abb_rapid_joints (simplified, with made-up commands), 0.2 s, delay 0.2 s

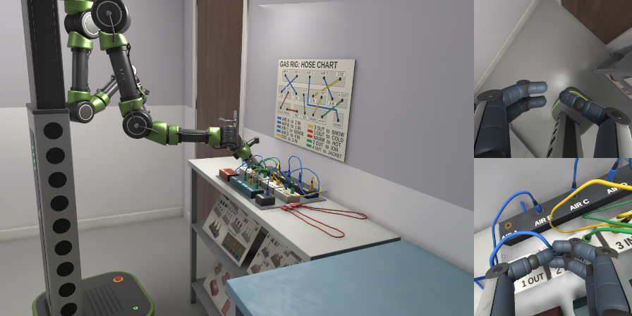R joints 24 6 82 57 -56 58, 637 -368 910, 65 -20 -73, -43 -90 -13, 0, tips 0 -7 128, 12 8 130, -12 -2 127. L joints 26 -14 140 27 -109 100, 358 342 1057, 11 33 -94, 48 -84 -24, 16, tips 0 17 130, 12 -16 131, -12 -16 130. Torso joints 743. Base. Camera -300 -1572 1334, 54 80 -24, 83 -55 3
T_ROB_R: MoveAbsJ [23.7,5.7,81.8,57.4,-55.9,57.9], v10, fine, tool0;
T_ROB_R: g_MoveTo 0.0;
T_ROB_R: Set_thumb [0.0,-6.9,127.8];
T_ROB_R: Set_index [11.5,7.6,130.0];
T_ROB_R: Set_middle [-11.5,-2.0,127.4];
T_ROB_L: MoveAbsJ [25.8,-14.1,140.3,27.2,-109.5,100.2], v10, fine, tool0;
T_ROB_L: g_MoveTo 16.1;
T_ROB_L: Set_thumb [0.0,17.1,129.8];
T_ROB_L: Set_index [11.5,-16.0,130.7];
T_ROB_L: Set_middle [-11.5,-16.1,130.5];
Set_torso [743.0];
Set_base [0.0,0.0,0.0];

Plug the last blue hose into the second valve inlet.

T_ROB_R: MoveAbsJ [24.1,6.0,80.0,57.8,-55.6,56.6], v40, fine, tool0;
T_ROB_R: g_MoveTo 0.3;
T_ROB_R: Set_thumb [0.0,11.0,114.0];
T_ROB_R: Set_index [11.5,-8.4,120.2];
T_ROB_R: Set_middle [-11.5,-10.2,120.8];
T_ROB_L: MoveAbsJ [25.5,-13.9,140.4,27.0,-109.5,100.5], v10, fine, tool0;
T_ROB_L: Set_thumb [0.0,17.6,130.0];
T_ROB_L: Set_index [11.5,-15.5,131.1];
T_ROB_L: Set_middle [-11.5,-15.3,130.9];
Set_base [0.1,-0.1,0.0];
